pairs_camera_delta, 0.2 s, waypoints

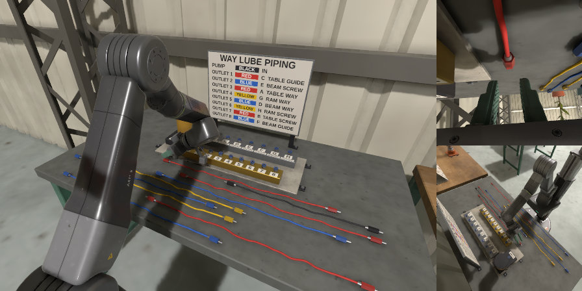R -201 29 913, -72 34 61, -42 48 -77, 24. Base. Camera 1356, 0 -85 -53

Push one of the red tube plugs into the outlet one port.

position x=-3 y=+21 z=+12 rotation rx=+0.0 ry=+0.1 rz=+0.0 | base forward=+0 left=+0 turn_left=+0.0
